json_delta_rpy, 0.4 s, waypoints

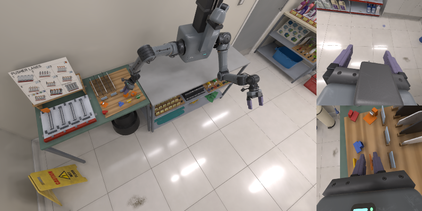R 88 -721 952, 14 -63 -77, -98 -21 0, 24. L 674 219 1147, 78 0 -62, 0 -100 0, 94. Base. Camera 921 -723 2075, -46 20 -87, 33 94 4

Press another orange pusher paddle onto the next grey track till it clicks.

{"right": {"position": {"x": -0.5, "y": -0.1, "z": -24.3}}, "left": {"position": {"x": 0.1, "y": 0.2, "z": 0.0}}, "base": {"forward": 0.0, "left": -0.1, "turn_left": 0.0}}
